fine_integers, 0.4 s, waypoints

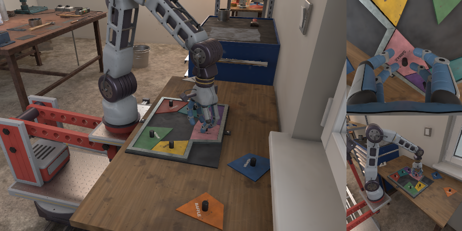R 721 -185 846, 0 0 -100, -74 67 1, 39, tips 18 -28 147, 18 27 147, -18 20 145, -18 -20 145. Base. Camera 838 -994 1352, -23 83 -50, 97 26 0
72102,-18465,84558,12798,-28655,-72,3915,1842,-2795,14668,1842,2720,14664,-1842,2038,14549,-1842,-1998,14503,0,0,0

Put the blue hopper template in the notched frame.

75636,-21416,86744,7394,-30520,-104,4034,1842,-2889,14663,1842,2853,14658,-1842,2725,14625,-1842,-2656,14579,1,19,0
